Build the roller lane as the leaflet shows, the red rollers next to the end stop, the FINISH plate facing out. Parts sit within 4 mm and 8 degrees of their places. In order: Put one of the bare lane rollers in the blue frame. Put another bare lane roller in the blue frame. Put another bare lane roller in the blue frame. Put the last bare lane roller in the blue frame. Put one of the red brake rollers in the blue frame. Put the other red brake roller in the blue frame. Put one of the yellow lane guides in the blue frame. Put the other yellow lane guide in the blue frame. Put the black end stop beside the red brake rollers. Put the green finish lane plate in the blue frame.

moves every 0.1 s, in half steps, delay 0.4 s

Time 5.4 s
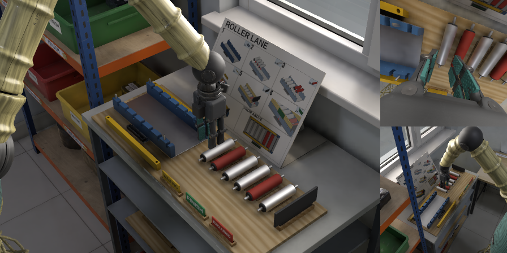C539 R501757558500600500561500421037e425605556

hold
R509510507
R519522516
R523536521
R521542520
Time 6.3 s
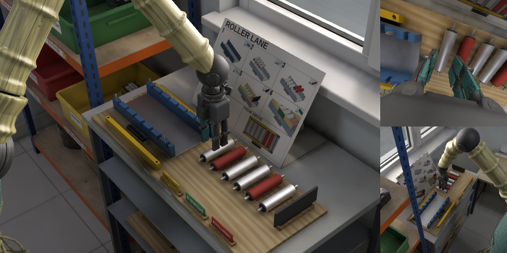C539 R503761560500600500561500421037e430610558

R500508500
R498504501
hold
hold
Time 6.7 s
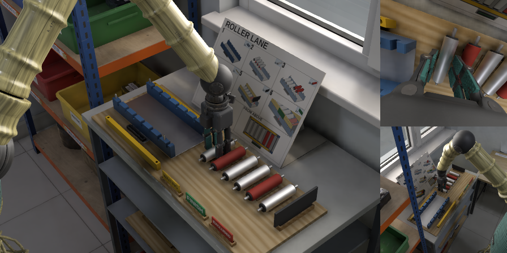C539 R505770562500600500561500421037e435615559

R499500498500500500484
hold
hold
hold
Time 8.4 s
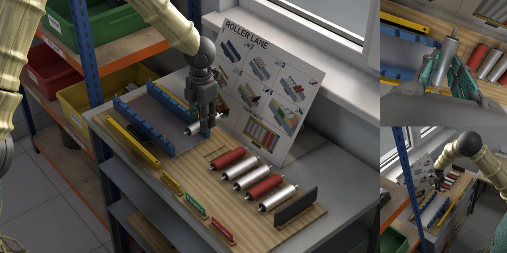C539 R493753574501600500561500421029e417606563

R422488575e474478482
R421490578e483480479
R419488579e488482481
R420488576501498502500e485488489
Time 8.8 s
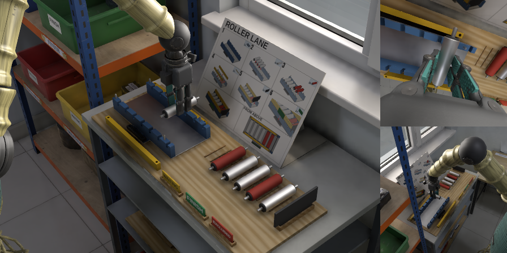C539 R476750591501600500561499421029e400604567

R420494576e493492492
R422504575e505498496
R435520564e511508506
R451536549e508520520
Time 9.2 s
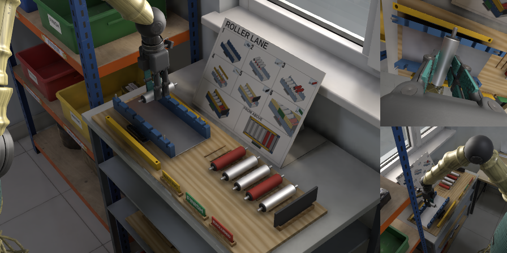C539 R459748608501600500561499421029e394600564

R470538529
R487532511
R498520501
R501514497
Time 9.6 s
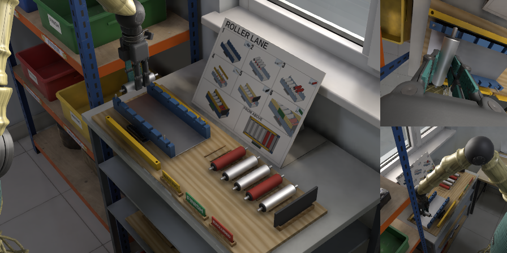C539 R444751622500600499562499421029e393600565

R502506499
R500504500
hold
hold
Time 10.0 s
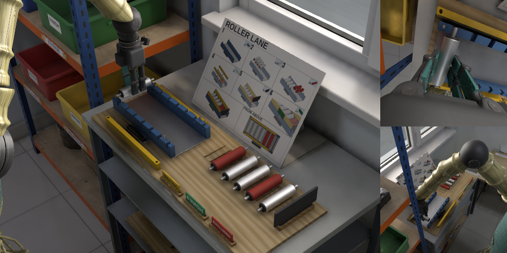C539 R442757625500600500562500421029e394604569

hold
R500502500
R502504499
R504506499
R502508499
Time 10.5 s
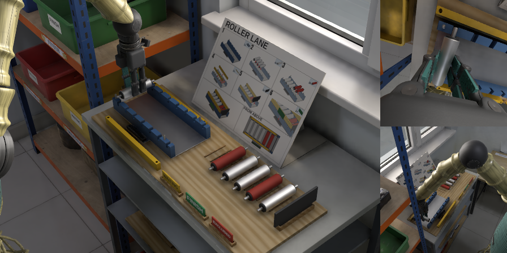C539 R442758625500600500562500421029e395604569

R500510500
R498510501
R500510500
R500510500
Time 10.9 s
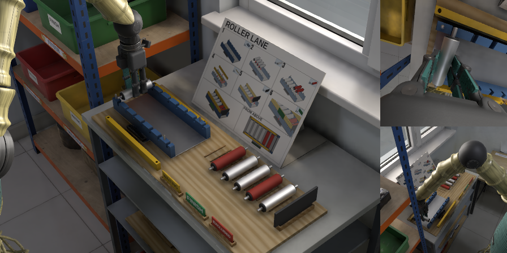C539 R442759625500600500562500421029e396605570

R499508498
R499508498
R500510500
R500510500
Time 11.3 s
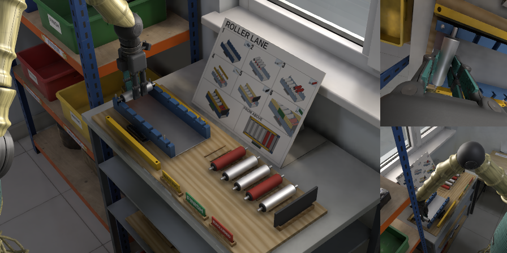C539 R442761625500600500562500421029e397606571

R500510500
R498510501
R498506501
R500502500
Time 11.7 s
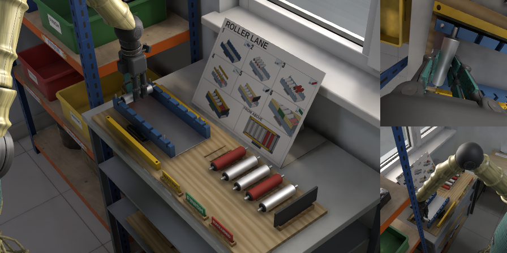C539 R442764625500600500562500421029e398607572

hold
hold
R500500500500500500510
R500500500500500500504
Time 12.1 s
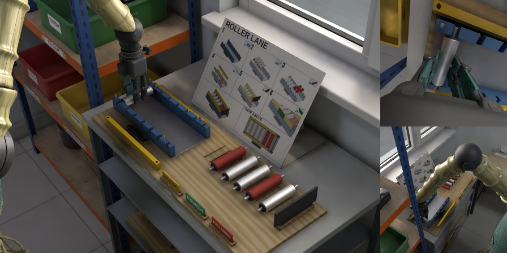C539 R442765625500600500562500421029e398609573

R500496500
R499492498
R499484498
R499476498
R506464493
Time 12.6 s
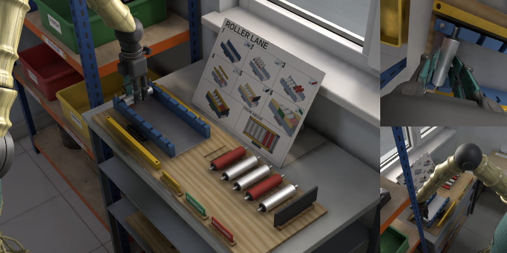C539 R442765625500600500562500421034e398609573

R515454483
R536454460
R555462438500500500503
R566478423
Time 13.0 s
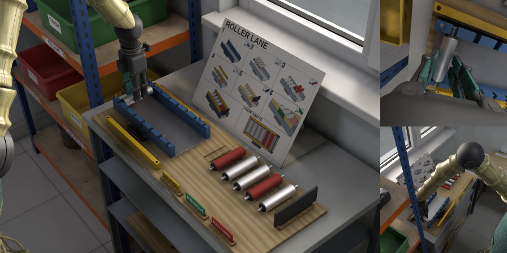C539 R442761624500600500562500421033e397607571

R569490419
R569496419
R570496421
R571496419
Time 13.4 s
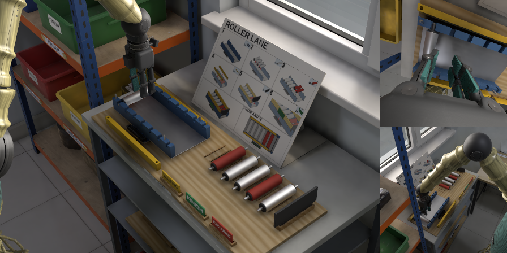C539 R451752614500600500562500421035e400600563

R571496419499502498500
R571496419e542494460
R569496419
R569498419
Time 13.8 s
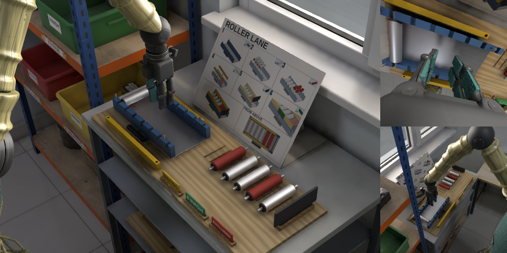C539 R464751599499600501562501421036e412596552

R571498419
R571496419
R569496419
R569496419
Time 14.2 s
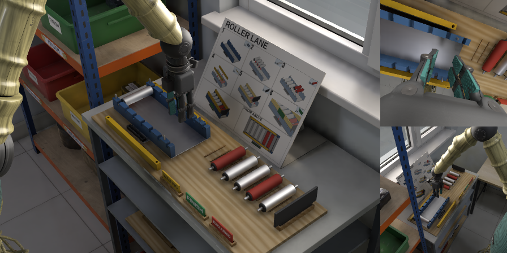C539 R479751581500600501561501421036e423595541

R569496419
R570498421
R568502422
R557514433
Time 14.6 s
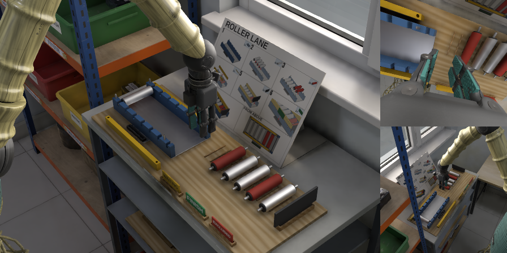C539 R497750561500600501561501421036e434595529

R544524448
R525528471
R509524490
R500516500
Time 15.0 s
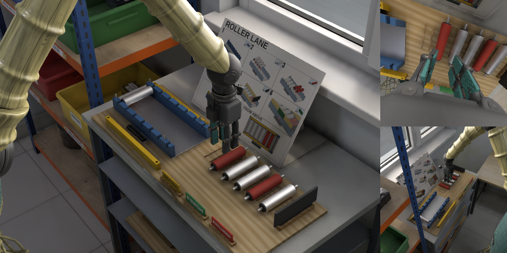C539 R511751544500600501561501421036e444596517

R499508503
R499504503
hold
R498502501
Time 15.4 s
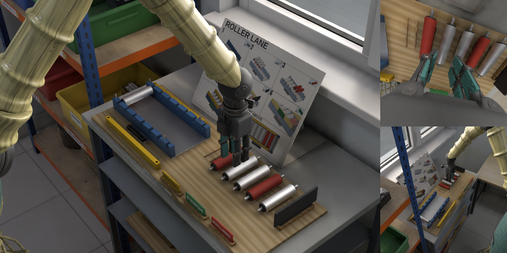C539 R516756538500600500561500421036e451600513

hold
hold
hold
hold
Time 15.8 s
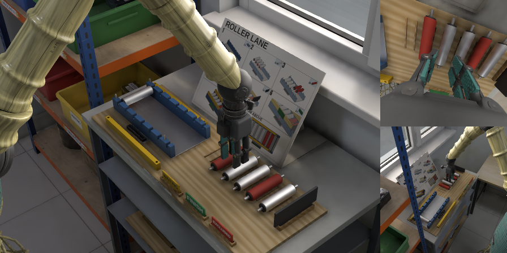C539 R516757538500600500561500421036e452601514

hold
R498496501
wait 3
R508510510
R515522518
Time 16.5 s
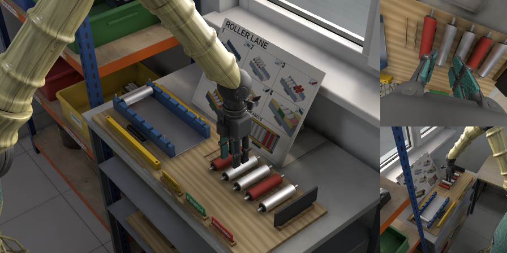C539 R516757538500600500561500421036e452601514

R521536520
R520542518
R511542511
R502536506
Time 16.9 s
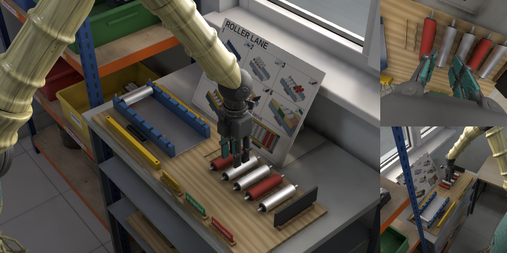C539 R517758539500600500561500421036e452602515

R498524501
R497516499
R498508501
R500504500
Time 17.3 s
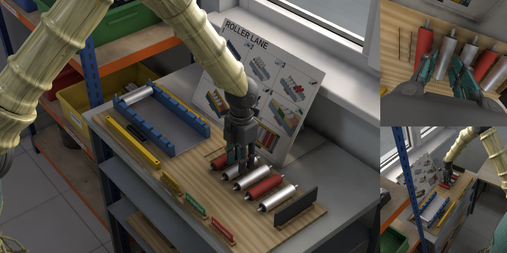C539 R521766543500600500561500421036e458609519

R500502500
hold
R498498501500500500485
hold
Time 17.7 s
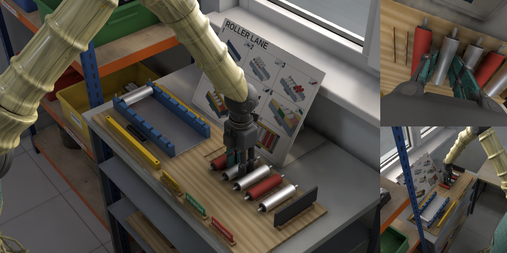C539 R520771543500600500561500421036e461611520

hold
hold
hold
R500490500
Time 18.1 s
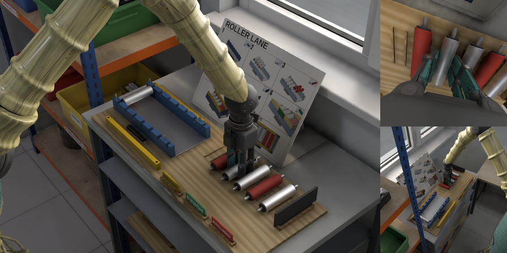C539 R521771543500600500561500421029e461612520

R498478501
R493460505
R485448512
R466442535
R445446556
R429460571
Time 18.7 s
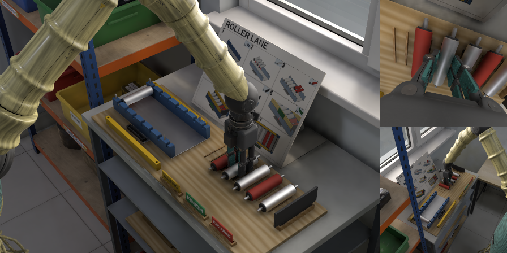C539 R521770543500600500561500421029e460610519

R425474577
R422486575
R423490577
R421490578
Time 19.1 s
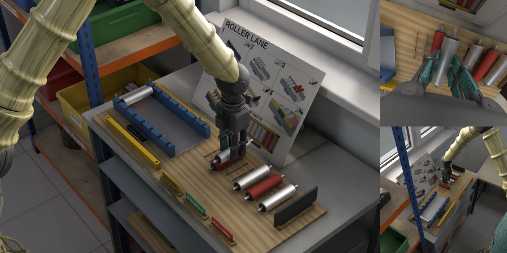C539 R514758549500600500561500421029e450602522

R422490580
R421490578e442494550
R423492577e440494549
R423492577
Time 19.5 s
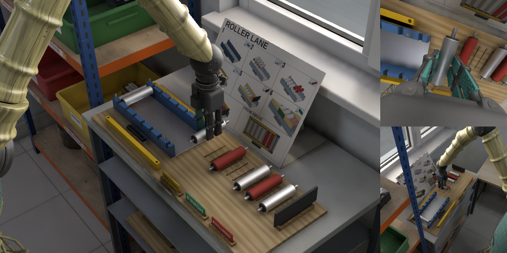C539 R498754566500600500561499421029e437598533

R423490577
R423490577
R421490578501498502500
R421492578
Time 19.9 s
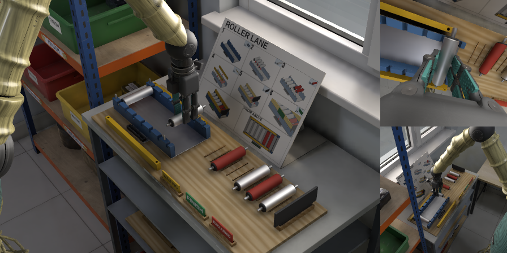C539 R481752583500600500561500421029e424596544

R425496577
R436510566
R449522552
R471530531
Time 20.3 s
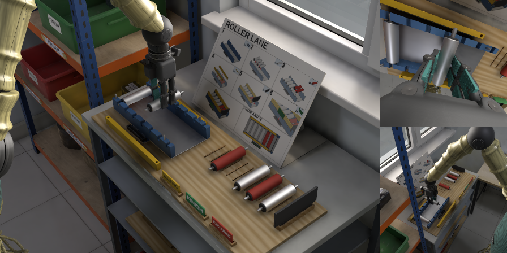C539 R464751600500600500561500421029e410596553

R487528511
R498518501
R500510500
R500506500
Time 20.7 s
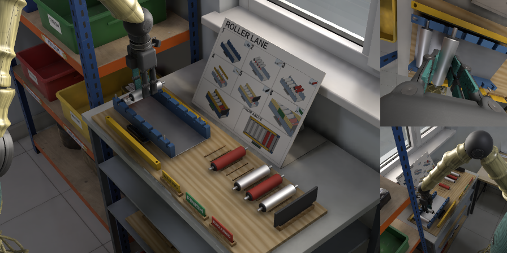C539 R450752614500600500562500421029e400599562

R500504500
hold
hold
R500500500
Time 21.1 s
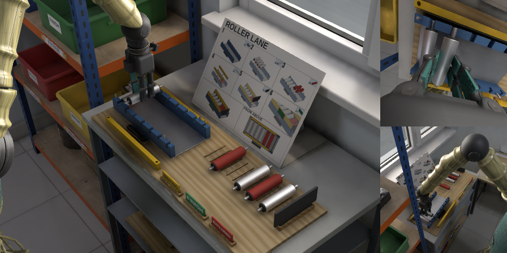C539 R449757616500600500562500421029e402602564

R500500500
hold
hold
hold
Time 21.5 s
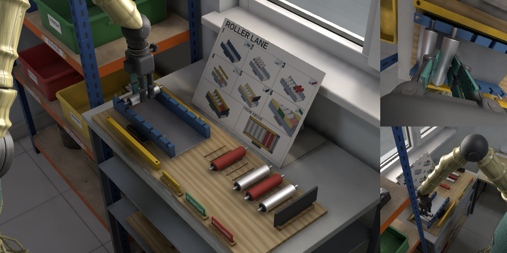C539 R449758616500600500562500421029e402602565

R500502500
R503504501
R503506501
R500508500
R497510499
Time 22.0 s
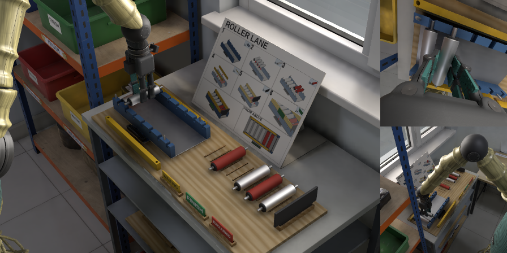C539 R449758616500600500562500421029e402602565

R500510500
R500510500
R500510500
R497510499
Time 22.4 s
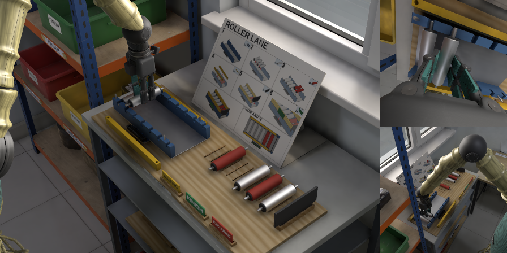C539 R449759616500600500562500421029e403603566

R498508501
R500508500
R500508500
R500510500
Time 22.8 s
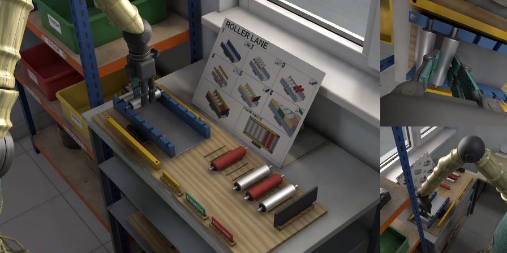C539 R449762616500600500562500421029e404604567

R500508500
R500504500
hold
hold
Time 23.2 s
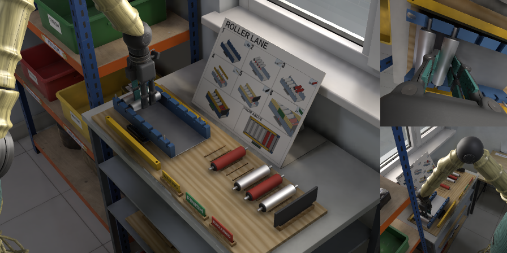C539 R449764616500600500562500421029e405606568

R500502500500500500510
R500500500500500500504
R500498500
R498492501
R497484499
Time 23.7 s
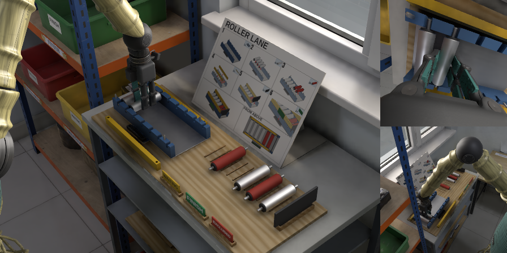C539 R449765616500600500562500421029e406606568

R499476498
R506462493
R517452483
R537454458
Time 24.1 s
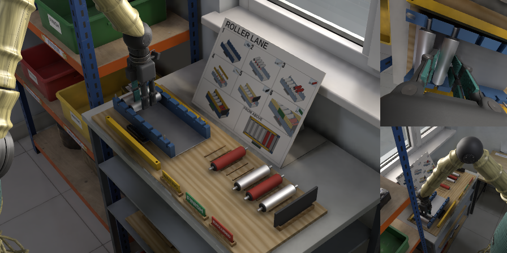C539 R449764616500600500562500421033e405606568

R554464436500500500503e520472453
R566480421e535478452
R569490419e548484451
R571496417e555488453
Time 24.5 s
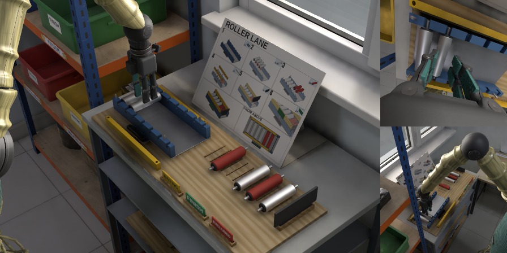C539 R451757614500600500562500421033e404601563

R571496419e551490454
R571496419499502498500e550492453
R569496419e548496451
R571496417
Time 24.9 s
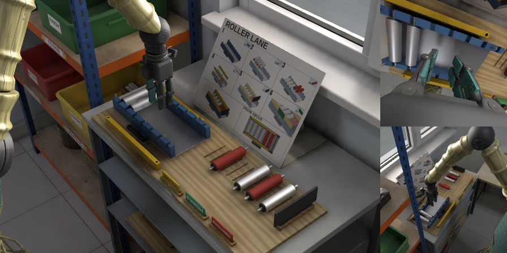C539 R464752598500600500562501421036e411596552

R571498417
R571496419
R570496421
R569496419
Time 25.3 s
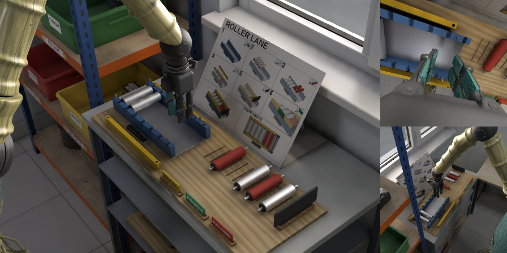C539 R481751579500600501561501421036e423594541

R571496419
R571496419
R571496419
R569498417
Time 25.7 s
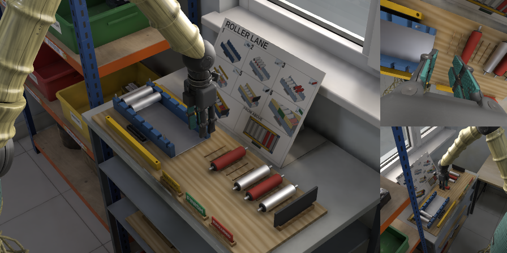C539 R496750561500600501561501421036e434594529

R568502422
R557514433
R546524448
R526528468
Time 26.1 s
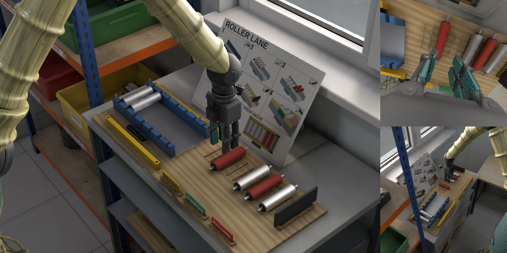C539 R512750543500600501561501421036e444596516

R510524487
R499516498
R497508503
R499504503
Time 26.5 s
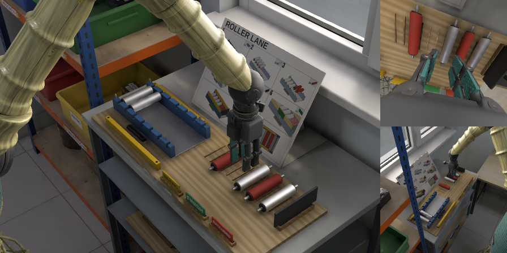C539 R523754529500600501561501421036e453600506

R498502501
hold
R498500501
hold
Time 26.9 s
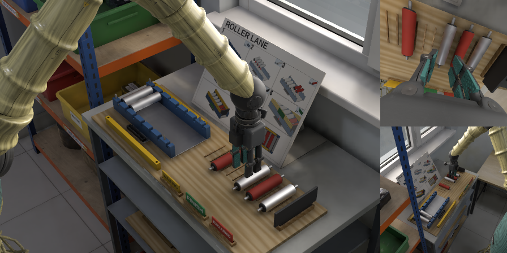C539 R524757528500600500561500421036e456602506

hold
R507510508
R515522518
R519536522
R519544521
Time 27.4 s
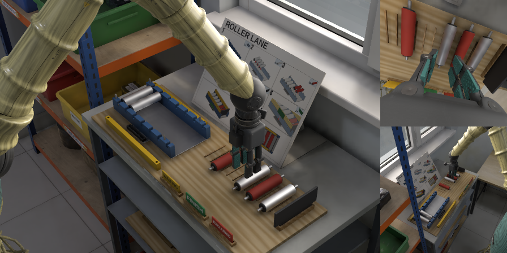C539 R524757528500600500561500421036e456603507

R511542511
R503536503
R498526501
R498516501
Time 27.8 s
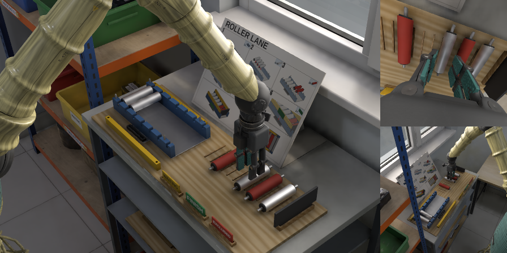C539 R527762531500600500561500421036e460607509

R498508501
R498504501
R498502501
hold
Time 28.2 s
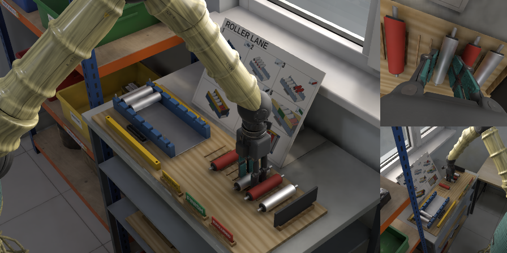C539 R528770533500600500561500421036e465612512

R500500500500500500485
hold
hold
hold
